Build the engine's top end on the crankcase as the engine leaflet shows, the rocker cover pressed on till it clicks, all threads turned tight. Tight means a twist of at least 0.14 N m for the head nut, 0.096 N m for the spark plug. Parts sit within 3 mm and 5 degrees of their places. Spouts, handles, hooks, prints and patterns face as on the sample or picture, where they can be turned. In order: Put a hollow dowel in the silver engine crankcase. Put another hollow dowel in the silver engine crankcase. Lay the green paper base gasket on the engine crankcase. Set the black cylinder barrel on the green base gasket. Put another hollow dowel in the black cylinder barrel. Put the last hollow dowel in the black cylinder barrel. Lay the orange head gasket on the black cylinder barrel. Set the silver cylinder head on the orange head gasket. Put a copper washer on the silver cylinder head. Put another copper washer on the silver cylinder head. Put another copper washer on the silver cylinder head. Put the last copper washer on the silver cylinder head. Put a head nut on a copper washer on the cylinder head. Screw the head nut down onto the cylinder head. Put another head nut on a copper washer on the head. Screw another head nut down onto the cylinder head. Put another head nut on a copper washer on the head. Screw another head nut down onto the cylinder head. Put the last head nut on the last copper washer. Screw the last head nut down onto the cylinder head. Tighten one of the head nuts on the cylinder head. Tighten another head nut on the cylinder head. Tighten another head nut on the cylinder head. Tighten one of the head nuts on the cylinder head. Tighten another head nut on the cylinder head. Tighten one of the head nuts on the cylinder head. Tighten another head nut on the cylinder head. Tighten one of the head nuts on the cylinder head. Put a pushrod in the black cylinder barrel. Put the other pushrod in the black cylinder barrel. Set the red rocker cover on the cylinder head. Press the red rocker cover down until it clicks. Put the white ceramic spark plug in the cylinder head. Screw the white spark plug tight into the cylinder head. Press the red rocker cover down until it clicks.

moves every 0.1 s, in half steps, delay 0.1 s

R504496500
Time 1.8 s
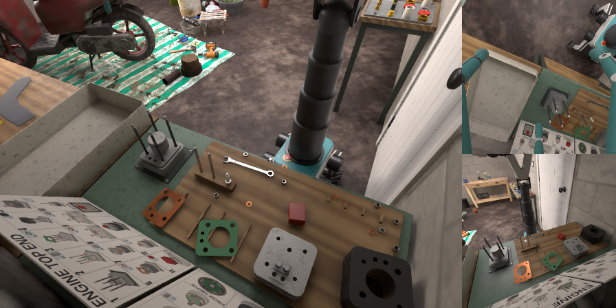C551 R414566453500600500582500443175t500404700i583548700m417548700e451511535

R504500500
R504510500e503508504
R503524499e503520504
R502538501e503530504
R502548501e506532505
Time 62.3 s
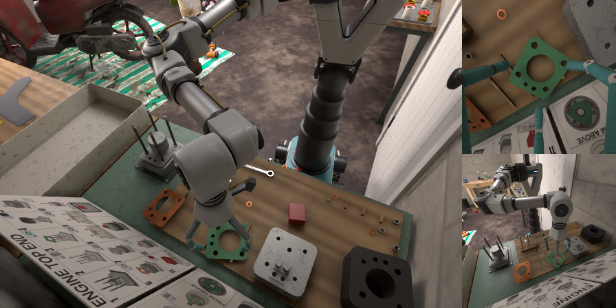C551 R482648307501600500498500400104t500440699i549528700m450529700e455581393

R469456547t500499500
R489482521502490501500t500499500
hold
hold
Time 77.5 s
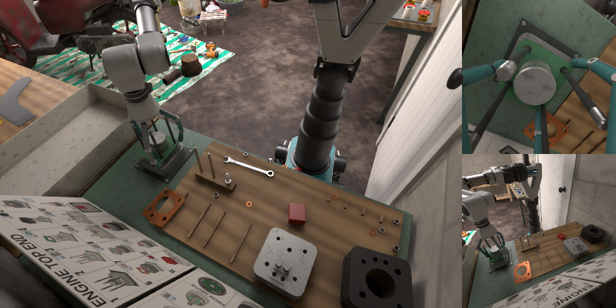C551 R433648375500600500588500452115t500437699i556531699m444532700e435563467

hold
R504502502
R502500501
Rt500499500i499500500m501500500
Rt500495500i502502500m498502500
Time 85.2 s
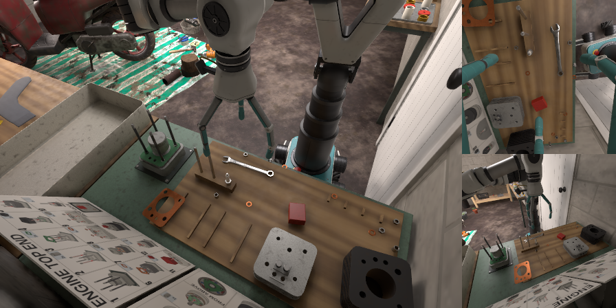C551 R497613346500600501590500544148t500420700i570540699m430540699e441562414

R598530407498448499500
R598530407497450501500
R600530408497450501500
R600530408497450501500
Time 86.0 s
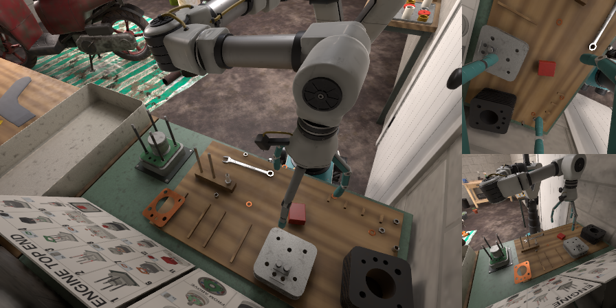C551 R529623315500600501550499586148t500420700i570540699m430540699e466567379

R598530407497450501500e605502429
R598530407497450501500e611500434
R600530408498450499500
R598530407498448499500
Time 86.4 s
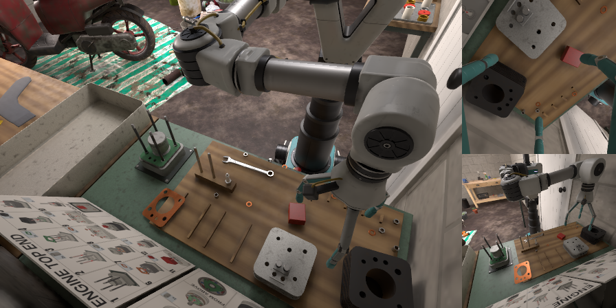C551 R544628299500600501524499597148t500420700i570540699m430540699e483567366

R597530409497450501500
R594528411497452501500
R579522426496460500500
R562516447496468500500
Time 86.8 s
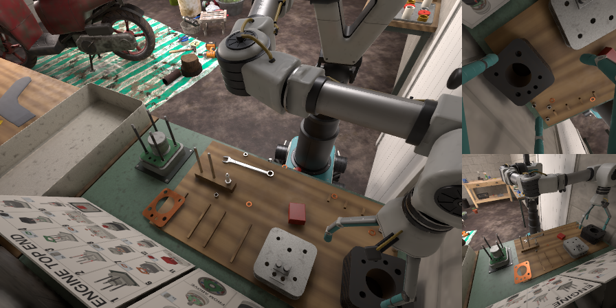C551 R560633284500600501496499600148t500420700i570540699m430540699e505567357

R536510469
R516504486497490501500
hold
R502498501
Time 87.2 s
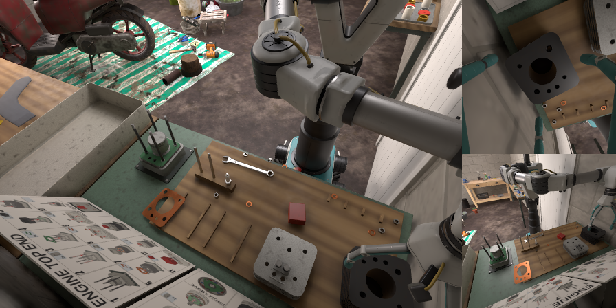C551 R567636277500600500482500598148t500420700i570540699m430540699e518567355

hold
hold
R503508504
R503524504
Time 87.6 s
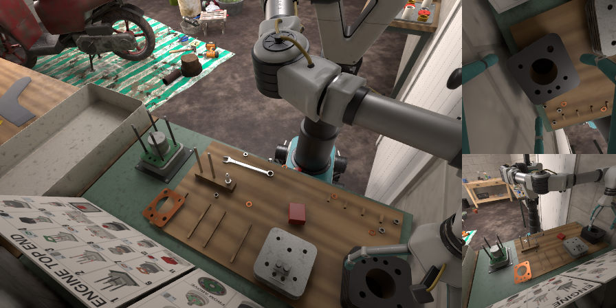C551 R567636276500600500481500598148t500420700i570540699m430540699e518567355

R504546505501500498500
R505562503
R505564503
R504556502e511524501
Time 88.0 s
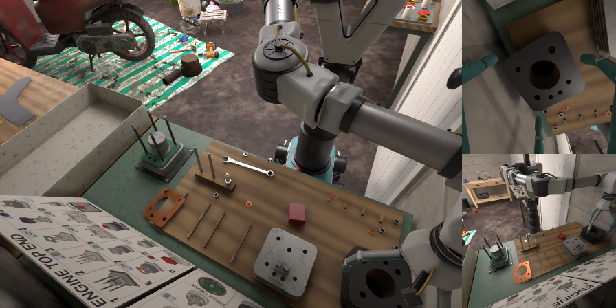C551 R568643277501600500481500598148t500420700i570540699m430540699e518570355

R501540503
R501528503
R501516503
hold
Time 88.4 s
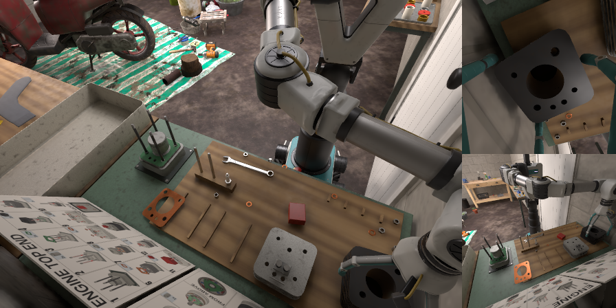C551 R568650277501600500481500598148t500420700i570540699m430540699e519574355

hold
Rt500502500i497498500m503498500
Rt500508500i495497500m505497500
Rt500510500i495497500m505497500
Rt500504500i495497500m505497500
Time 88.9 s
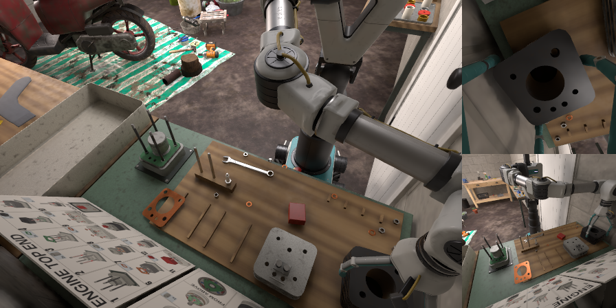C551 R568651277501600500481500598139t500425700i566538699m434538699e519574355

Ri497499501m503499501
Rt500523501i470483501m530482501
Rt500547497i442466493m558466493
Rt500564491i422455481m578455481
Rt500560492i426457482m575455482
Rt500551495i435461488m565459488
Rt500542498i445468493m554464493
Rt500536499i452472496m547468496
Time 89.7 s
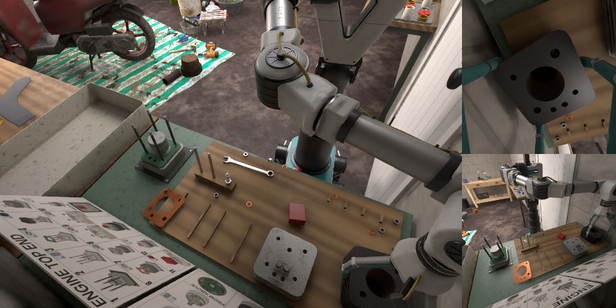C551 R568651277501600500481500598131t500430699i562537700m437538700e519574355

Rt500532500i458475498m542471498
Rt500529501i462477499m538473499
Rt500527500i464477499m536474499
R502494501i464478499m536475499
R502490501t500531500i460476498m541472498
R502484501t500531500i461476498
R501476503t500530500m539474498
R498470504
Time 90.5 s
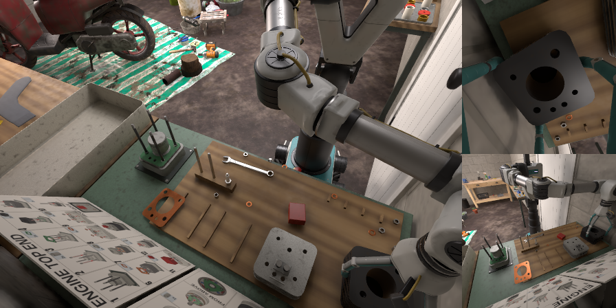C551 R568651277500600500481500598132t500429699i562537700m436537700e519574355

R497464505
R497464505t500531500m540473498
R499464506
hold
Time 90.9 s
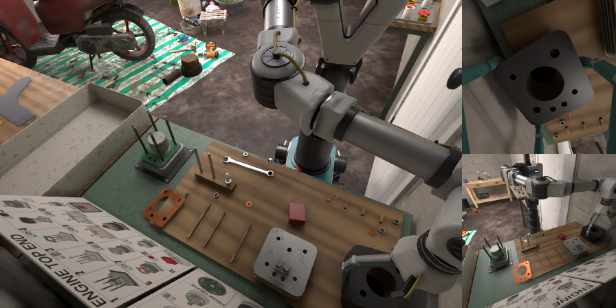C551 R567648277501600500482500598132t500429699i562537700m436537700e517573356

hold
R503484504501500503500
hold
hold
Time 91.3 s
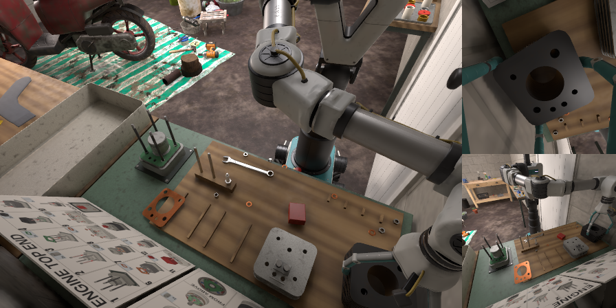C551 R567646277501600500481500598132t500429699i562537700m436537700e516572355

hold
R501488503
hold
R500478504
R500460504
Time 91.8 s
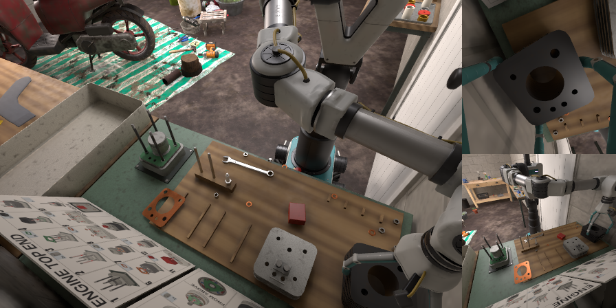C551 R567646277500600500481500598132t500429699i562536700m436537700e517572355

R488438514499508502500m539472498
R470424527499522502500
R451424542500536500500
R437434551502546501500e416480519
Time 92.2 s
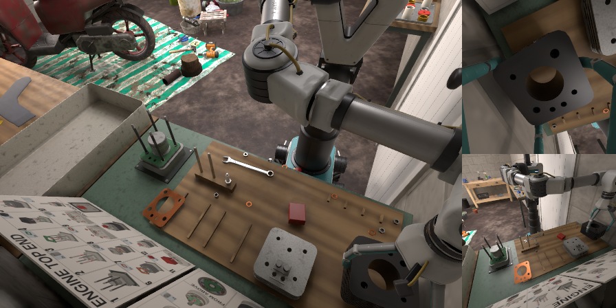C551 R564639279500600500488500599132t500428699i562536700m436537700e513570356

R431442554502550501500t500533500i462475498m541472498e413486524
R429448553502550501500e416488526
R431450554502550501500e419490530
R431452554502550501500i461475498m542471498e422492533
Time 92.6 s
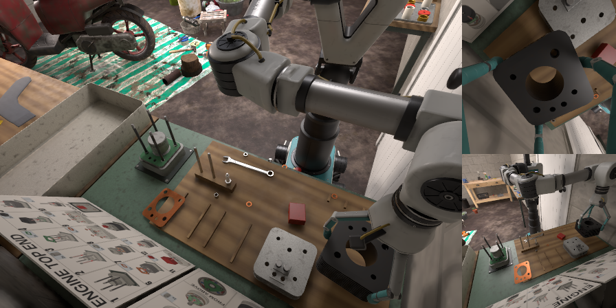C551 R553631287500600499515500599132t500429699i562536700m436537700e498568360

R432452557502550501500e422488536
R431452554502550501500e426488538
R431452554502550501500t499535500i460474497m544471497e430488538
R431454554502552501500e431488541
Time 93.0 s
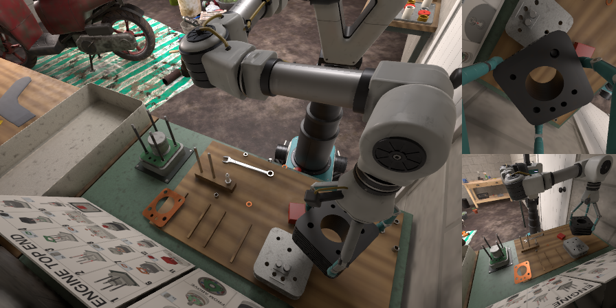C551 R541625296500600499542501591132t500429699i562536700m436537700e484567366

R433452555502552501500e436486541
R433452555502552501500e433466546
R433452555502550501500e433454551
R433452555502550501500e437456551
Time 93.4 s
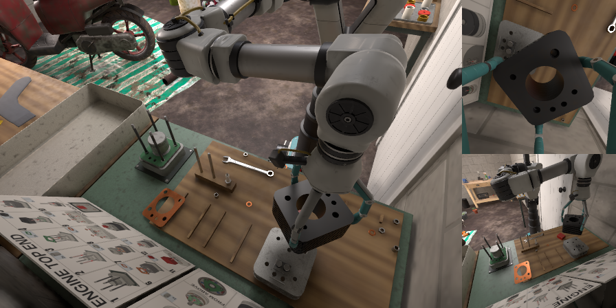C551 R530619304500600499567500574132t500429699i562536700m436537700e472565373

R433454555502550501500e441468553
R431454554502550501500t499535500m542470497e441478557
R432454552502550501500e446480555
R431452554502550501500e447482558
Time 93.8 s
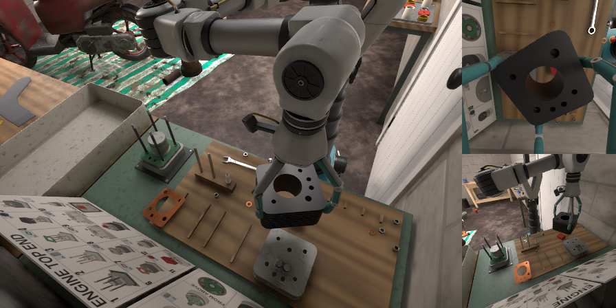C551 R518614313500600499585501553132t500429699i562536700m436537700e462559382

R433454555502550501500e447484563
R433456555503552499500e451484563
R433460555503552499500e451486567
R431460554502550501500e452488570
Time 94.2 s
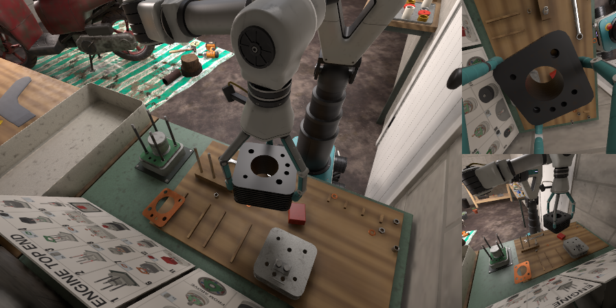C551 R507609321500600499596500526132t500429699i562536700m436537700e453556392

R430466556502550501500e457488570
R430468556502550501500t499535500m544470497e458492573
R429470558503550499500e461490574
R429472558502550501500e463492575
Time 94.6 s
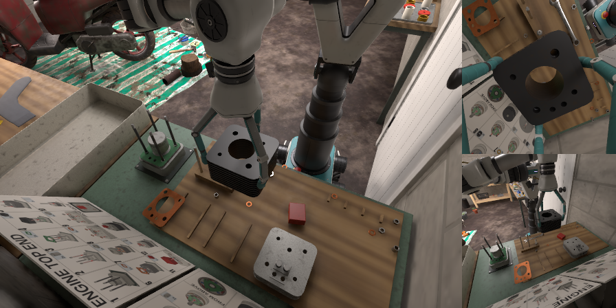C551 R495605330500600499600500498132t500429699i562536700m436537700e446554403

R427472557502550501500e464498578
R429476558500550500500e467496580
R429478558501552498500e469502581
R427478557501552498500t499536500i461473497e473498583
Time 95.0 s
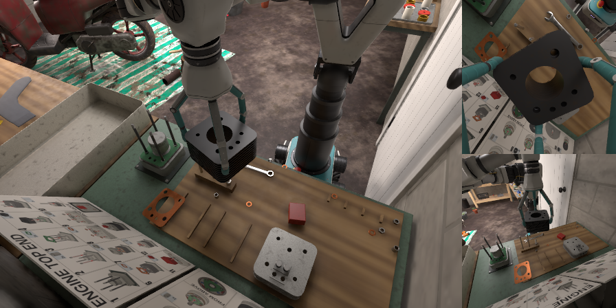C551 R482603339500600499595500470132t500429699i562536700m436537700e440554416

R427480557503552499500e476500580
R427482557503550499500e479498584
R429484558502550501500t499536500m545469497
R428484560500550500500t499537500i460473497
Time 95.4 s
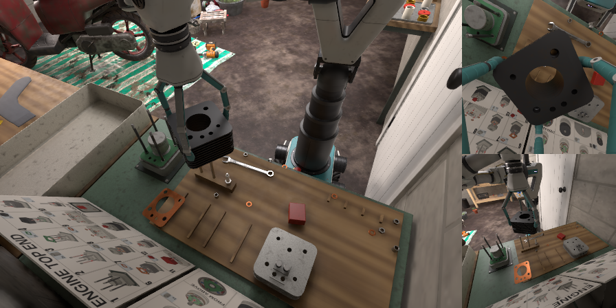C551 R470601348500600500583499444132t500428699i562536700m436537700e436554429

R427482557500550500500t499537500m546469496
R427482557501550498500t499538500i459473497m547468496
R427480557501550498500t499539499i458472496
R428482560500552500500t499539499i457472496m548467495
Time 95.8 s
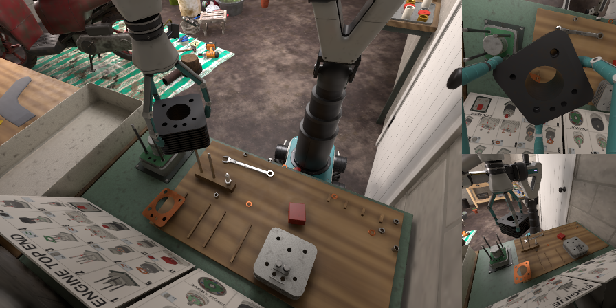C551 R458601357500600500564499423132t500428699i562536700m436537700e434554441

R428482560500552500500t499540499
R428482560500550500500t499539499i458472496m547468496
R429480558500550500500t499539499i459473496m546469496
R427480557500550500500t499538499m545469496
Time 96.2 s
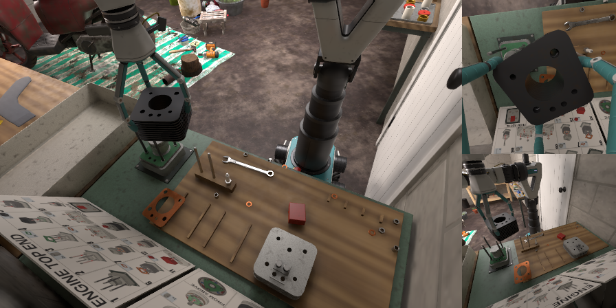C551 R445600367500600499539499408132t500428699i562536700m436537700e434555453

R427486557500550500500t499538499i460474497
R429494558500550500500t499537499i461474497m544469496
R440508550500542500500t499537500m543470497
R462522534500530500500t499536500i462475498
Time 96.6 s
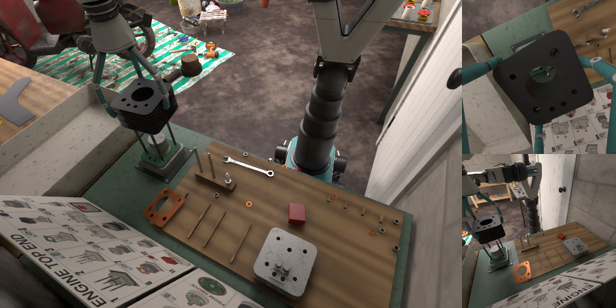C551 R433600376500600499512499401132t500428699i562536700m436537700e435555463

R484524518t499536500m544469497
R496514507t499539499i460474497m547468496
R503500504t499541499i459473496m548467495
Rt499540499i458472496m549466495
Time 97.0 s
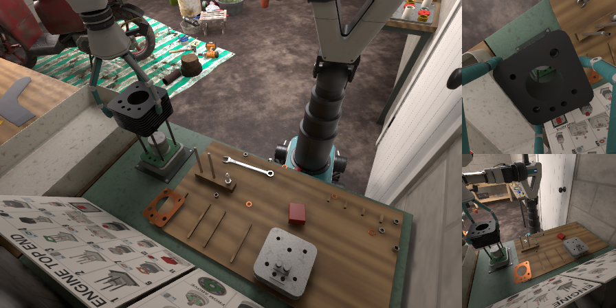C551 R429605379500600500502500400132t500429699i562536700m436537700e436556468

R505488503t499539499i459473497m546468496
Rt499539499i460474497m545468496
Rt499538499i461474497
Rt499538499
R506484501t499538499i462474497m544469496
R506484501498502499500t499537500
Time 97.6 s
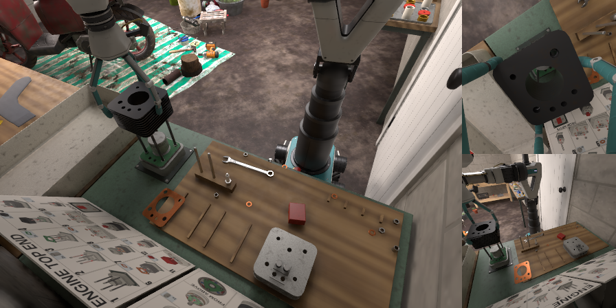C551 R429606379500600500502500400132t500428699i562536700m436537700e436556468

R506484501t498537500i463475498m543469497
Rt498537500
Rt498538499i462474497m547467495
Rt499541499i460473497m549466495
Rt499540499i459473497
Rt498539499i461474497m545468496
R505490503t498539499
R505496503t498539499i462475497
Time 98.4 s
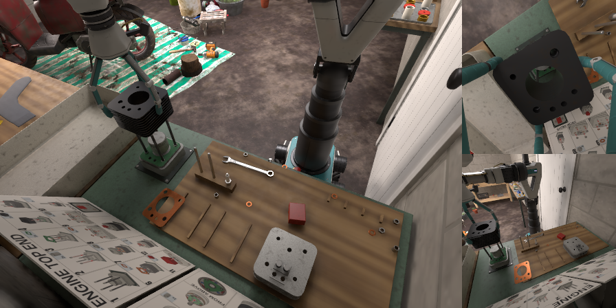C551 R429605379500600499501499400132t500428699i562536700m436537700e436556468

R505500503t498538499m544468496
R504502500t498538500i463475498m544469497
R504500500t498537500m543469497
R504496500t498537500i464476498m544468497
